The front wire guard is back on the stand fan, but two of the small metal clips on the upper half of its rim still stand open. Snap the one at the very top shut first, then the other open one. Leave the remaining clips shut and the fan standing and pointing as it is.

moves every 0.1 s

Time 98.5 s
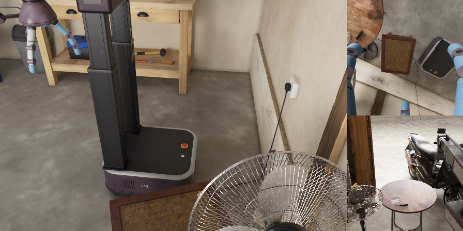C535 R414586449500600500514500599142t500418647i571541647m429541647e424525472

hold
Rt500508503i497498502m503498502
Rt500537510i482492507m517490507
Rt500569507i462482510m536479510
Rt500591489i451476507m547472507
Rt500579476i456478502m543475502
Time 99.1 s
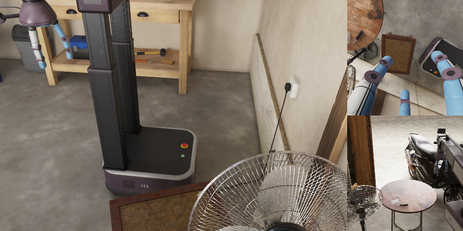C535 R414586449500600500514500599082t500467657i548531655m451528655e424525472

Rt500546478i473486499m526484499
Rt500518488i494497500m505496500
Rt500505496i498499499m502499499
Rt500493505i495496492m506497492
Rt500481511i495493473m507497473
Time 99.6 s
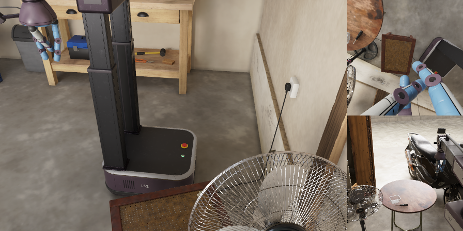C535 R414586449500600500514500599028t500528634i514513654m484509654e424525472

Rt500477511i500495459m502499459
Rt500482507i506500462m495503462
Ri504504475m496505478
Rt500491504i502503491m498504489
Rt500493502i503502497m498502497
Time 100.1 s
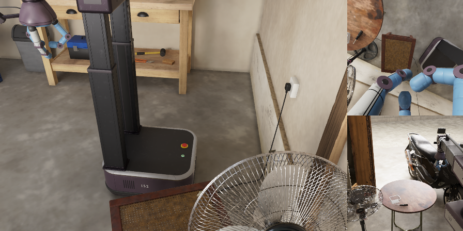C535 R414586449500600500514500599010t500505645i515508610m485508612e424525472

Rt500495501m499501497
R508500498500498501500
R520500494499494502500i500500499
R537500488498488504500
R554499483496482505500
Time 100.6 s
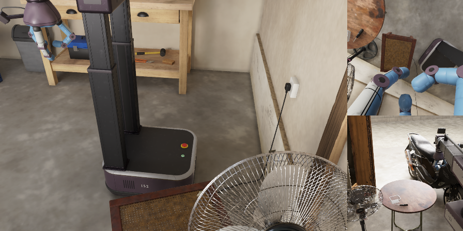C535 R419586447498600499509501600009t500500646i517510609m484510608e428525471

R566499479496478506500
R572499477495476507500
R575498476495476507500
R575498476495476507500
R575498477495476507500
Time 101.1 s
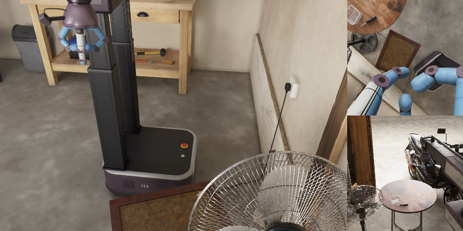C535 R442586439491599493482506598009t500500646i516510608m484510608e455525468

R575497477495475507500
R575497477495475507500
R575496476495475507500
R575496476495475507500
R575496476495475507500
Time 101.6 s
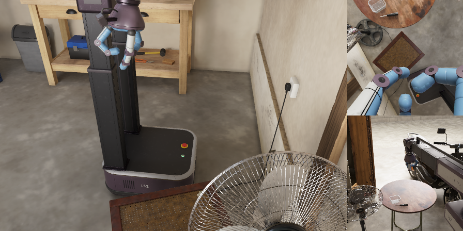C535 R473585429485597482448508585009t500500646i516510608m484510608e482525465

R575496476495475507500
R575495477496476507500
R574495477495476507500
R574495477495476507500
R574495476495475507500
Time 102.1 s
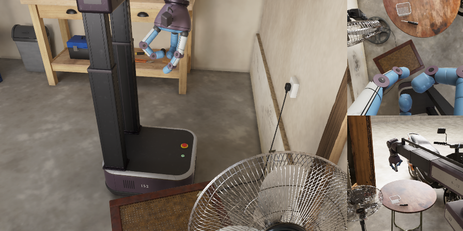C535 R498583420484595472425506566009t500500646i516510608m484510608e507525462

R574495476495475507500
R574494476495475507500
R574494477495475507500
R575494477495475507500
R574494477495476507500
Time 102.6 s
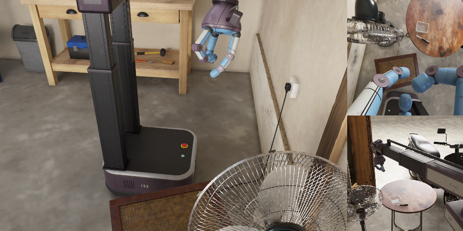C535 R526581411485591461408502538009t500500646i516510608m484510608e531525458

R574494476495476507500
R573494476495476507500
R567495478496477506500
R557496482497481505500
R540497487497487504500
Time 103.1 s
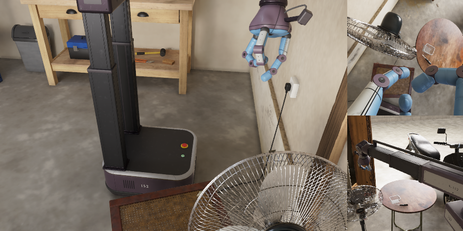C535 R556579401491587452400493506009t500500646i516510608m484510608e551525453

R523498493498492502500
hold
hold
hold
hold
R500501500
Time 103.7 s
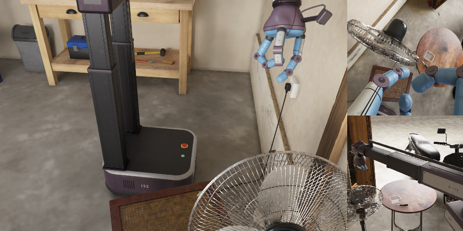C535 R561578399493586450400491499009t500500646i516510608m484510608e556525453

R500506500e501506499
R500513500e501513499
R500522500e501521499
R500530500e501527498
R500537500e500531496
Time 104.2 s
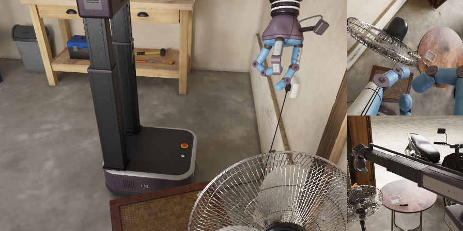C535 R561585399493586450400491499009t500500646i516510608m484510608e556530453

R500538500e500532496
R500539500e500532496
R500537500e501532498
R500537500e501532499
R500536500e501532500
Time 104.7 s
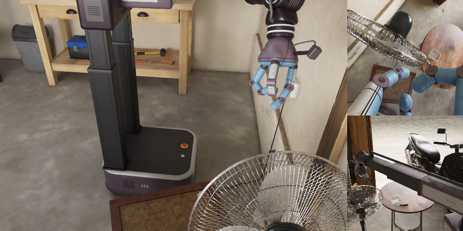C535 R561598399493587451400492499009t500500646i516510608m484510608e556543452

R500536500e501532500
R500537500e501532499
R500537501e501532499
R500537501e501532499
R500535500e501532500
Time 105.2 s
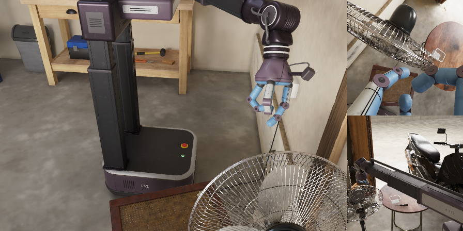C535 R561610399493587452400492499009t500500646i516510608m484510608e556555452

R500531500e501532503
R500524500e501526503
hold
hold
hold
